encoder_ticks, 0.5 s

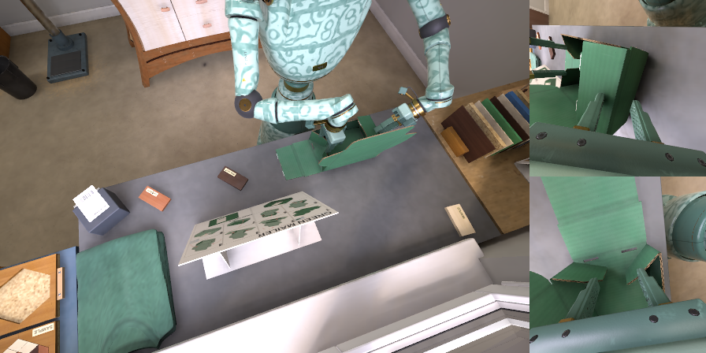R joints 46 19 -63 99 91 -126 24, 396 -70 78, -2 1 -100, -100 9 2, 60. L joints 33 42 -45 91 113 -80 41, 426 156 78, -5 -70 -71, 6 71 -70, 42. Torso joints 392. Base. Camera 739 -452 872, -34 14 -93, 36 93 0
2568,2268,1330,3175,3084,616,2320,60,2424,2526,1536,3081,3339,1138,2510,42,392,0,0,2048

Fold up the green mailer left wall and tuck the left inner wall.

2560,2266,1333,3157,3070,628,2302,61,2572,2454,1344,3173,3090,989,2899,42,391,0,0,2048
